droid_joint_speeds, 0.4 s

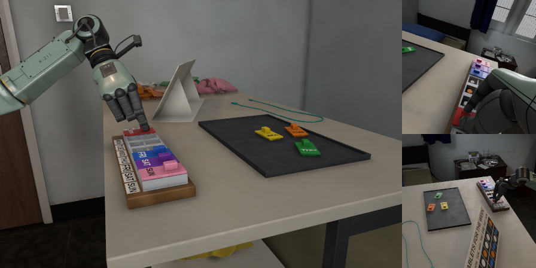R joints -13 -9 132 -41 -107 89, 453 -53 58, 34 3 -94, 4 -100 -1, 0, tips 21 43 148, 22 71 150, 8 55 76, -14 51 67. Torso joints 623. Base. Camera 448 -745 230, 20 94 -29, 98 -22 -3

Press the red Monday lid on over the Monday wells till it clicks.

[0.00, 0.02, 0.10, -0.01, -0.06, -0.06, 1.00, 0.000, 0.000, 0.000, 0.000, 0.000, 0.000, 0.000, 0.000, 0.000, 0.000, 0.000, 0.000, 0.002, 0.000, 0.000, 0.000]
